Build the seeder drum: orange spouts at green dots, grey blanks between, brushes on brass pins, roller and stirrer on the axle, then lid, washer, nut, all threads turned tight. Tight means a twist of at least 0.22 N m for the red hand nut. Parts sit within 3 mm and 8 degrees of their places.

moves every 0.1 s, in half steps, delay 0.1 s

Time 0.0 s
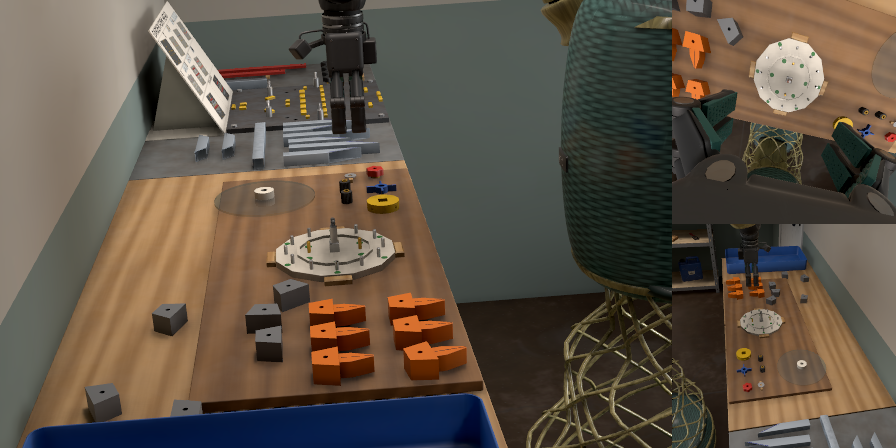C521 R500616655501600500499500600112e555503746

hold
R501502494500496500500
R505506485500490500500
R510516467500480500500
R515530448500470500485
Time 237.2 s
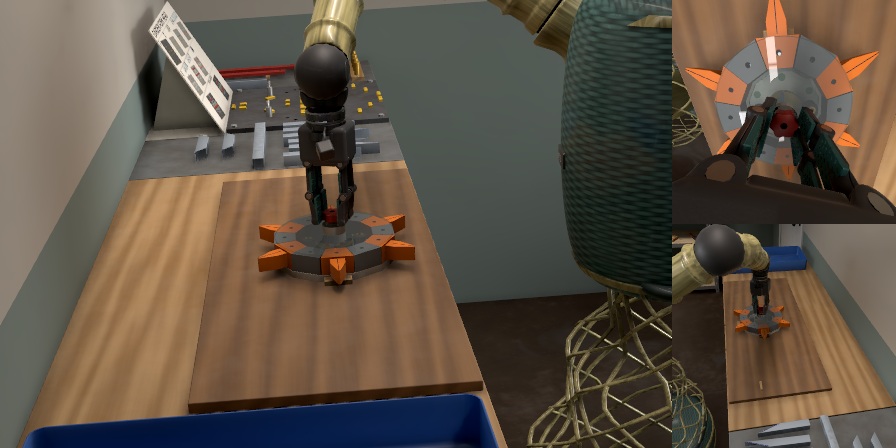C521 R492653656501600501406501535031e520541759

R500500498500564500500e516470480
R500500498500564500500
R500500498500564500500
R500500498500562500500e520470477
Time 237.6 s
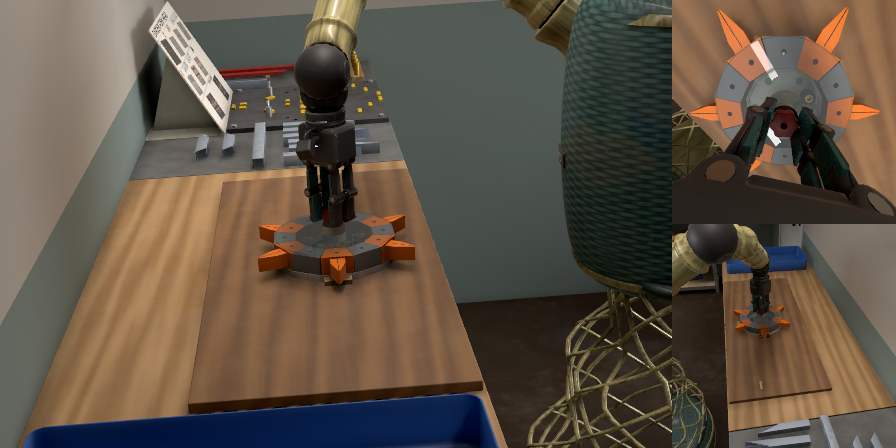C521 R492653656501600500432501574031e523535755

R500500498500562500500
R500500498500564500500
R500500498500564500500e521470471
R500500498500562500500
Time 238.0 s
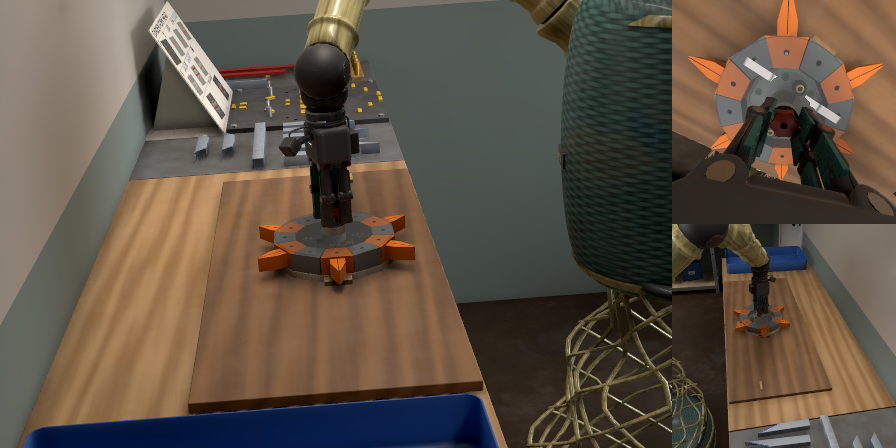C521 R492653656501600500474500597031e528528749

R500500498498560500500
R500500498498562500500e524470466
R500500498500562500500e524472466
R501500496500562500500
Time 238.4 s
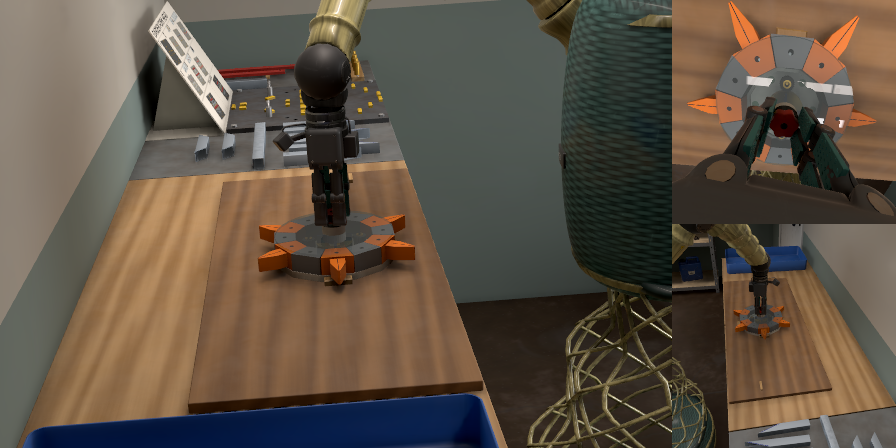C521 R492653656501600500520500598031e533522742

R501500496498562500500
R501500496498562502500e529474461
R501500496500562502500
R501500496500564500500
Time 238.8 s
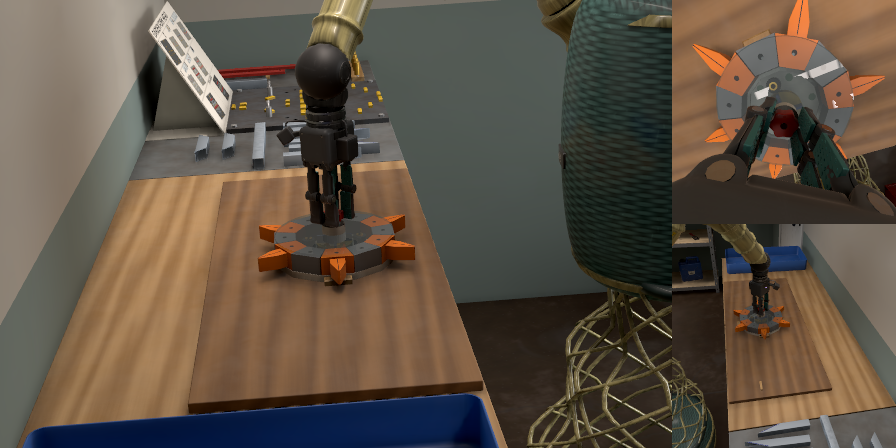C521 R492653656500600500563500578031e539516733

R501500496500562500500e528478456
R501500496500562502500
R501500496500562502500
R501500496500562500500e530484457
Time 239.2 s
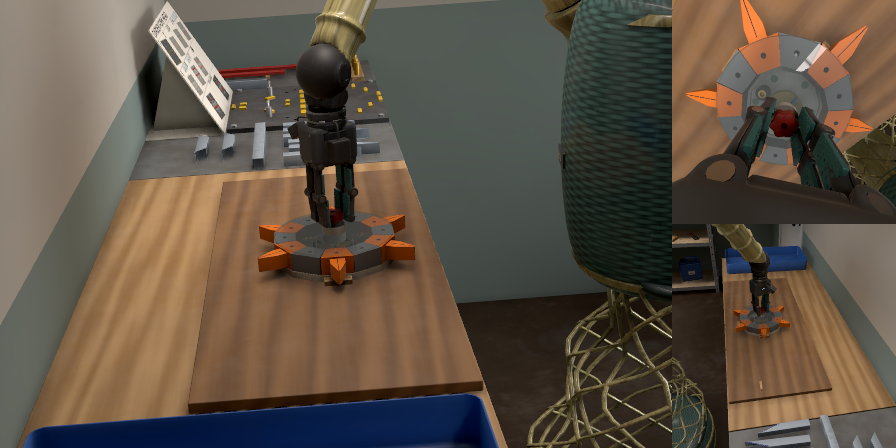C521 R492653656500600500591500541031e546511723

R501500496500562500500
R501500496500556502500
R503500496500546502500
R501500496500542500500e517492471
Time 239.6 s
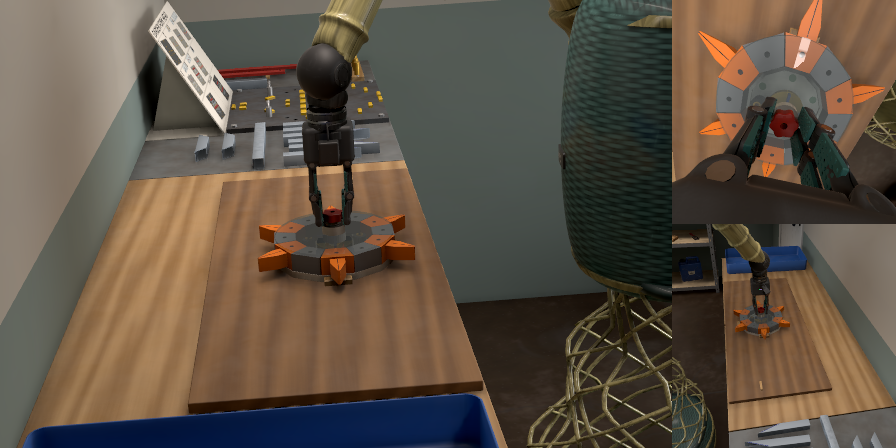C521 R492653656500600500600500498031e552508713

R501500496500540500500
R501500496500528502500
R501500496500512502500
hold
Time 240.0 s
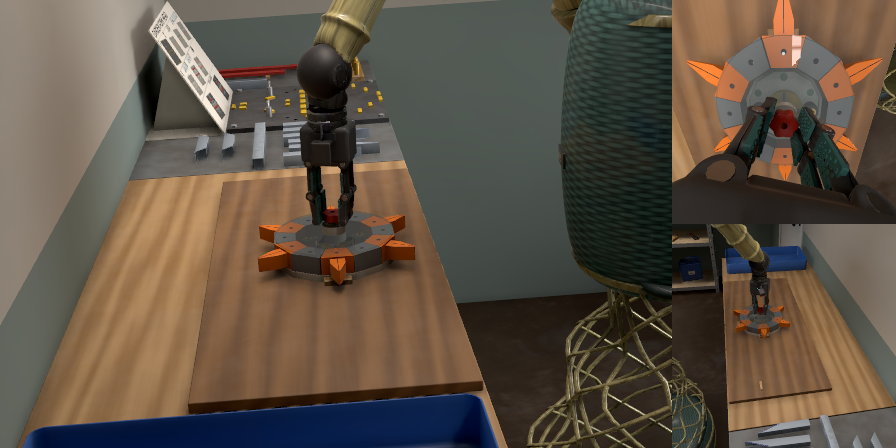C521 R492653656500600500596500474031e556507707

hold
R500500500500500500500
hold
hold
hold
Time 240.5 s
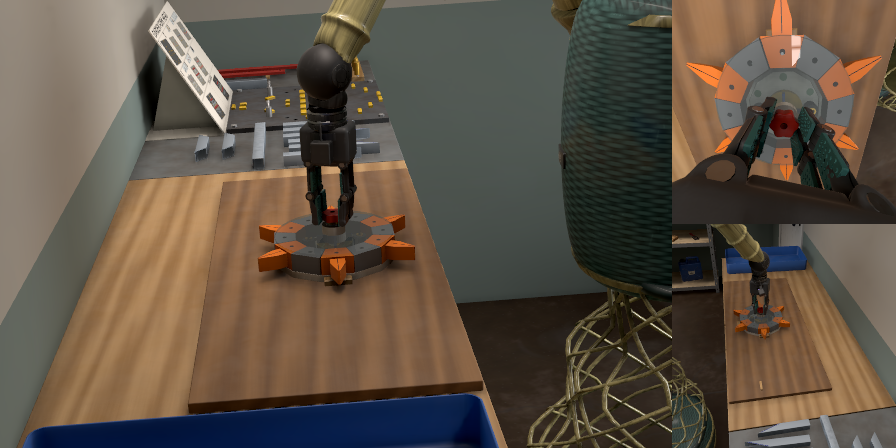C521 R492653656500600500596500473031e556507707

R500500498500498500511
hold
hold
hold
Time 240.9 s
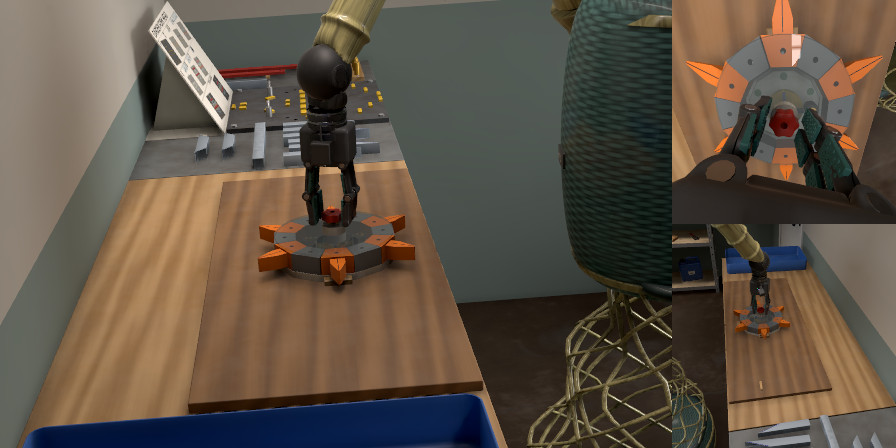C521 R492653656500600500596500473042e556507707

R500500500500492500500
R500500500500456500500
R502500498500416500500e462512566
R502500500500398500500
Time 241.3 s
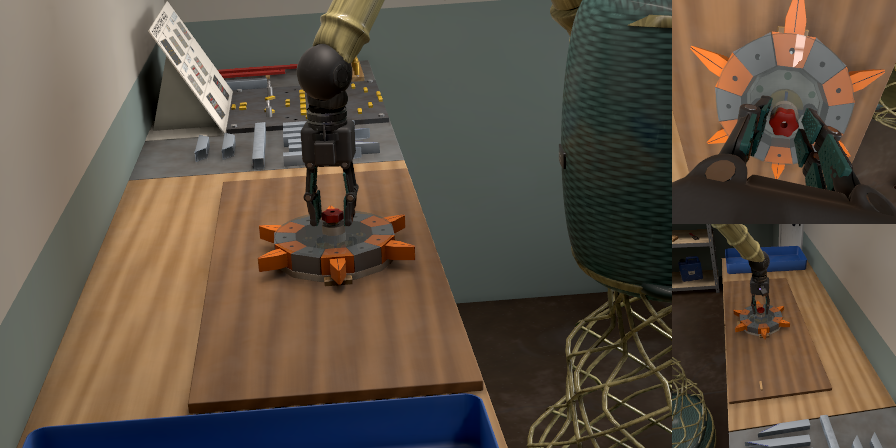C521 R492653656500600500600500496042e554507709

R500500502500398500500e449526582
R500500498500396500500
R500500498500396500500e449536578
R500500500500398500500
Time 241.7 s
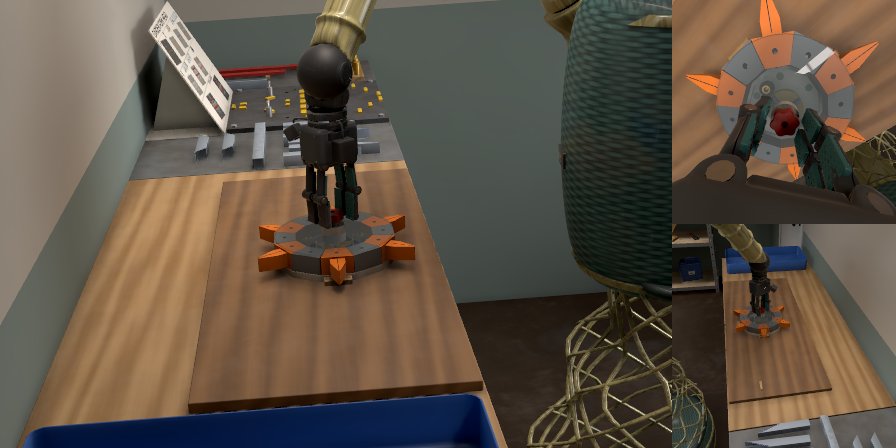C521 R492653656500600500567500574042e541514731

R500500502500396500500e450546572
R500500500500396500500
R500500500500396500500e454552563
R500500500500398500500
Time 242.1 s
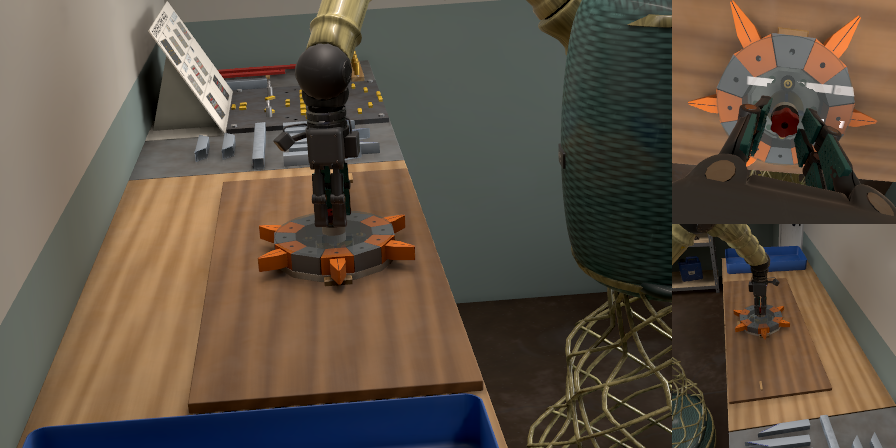C521 R492653656501600499504501600042e533522742

R500500500500396500500e460556552
R500500500502396500500e463556548
R500502500500396500500
R500502500500398500500e469552537
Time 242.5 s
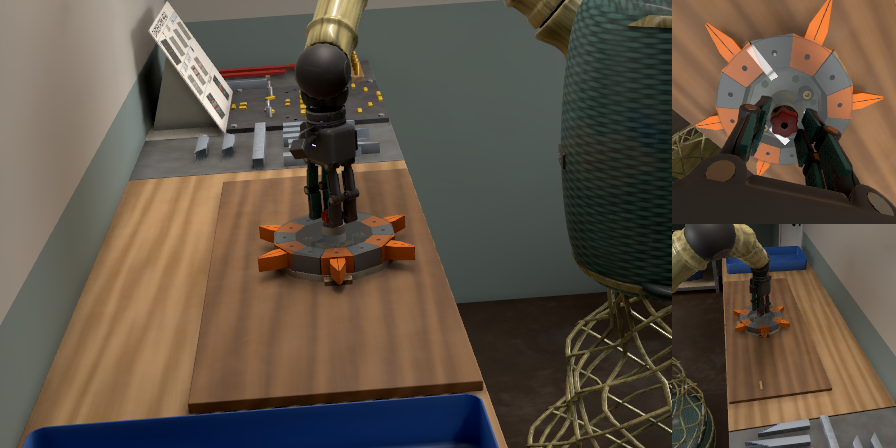C521 R492653656501600500425501567042e523536756

R500500500500404500460
R500500500500440500460e482530519
R500500498500478500460
hold
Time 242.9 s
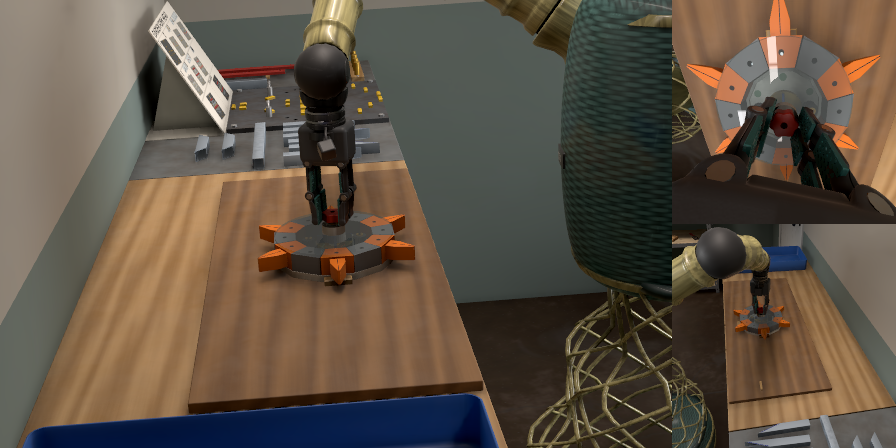C521 R492653656501600500404501526031e519543760

R500502500500504500500
R500502500500526500500
R500502498500550500500e513476482
R500502498500562500500
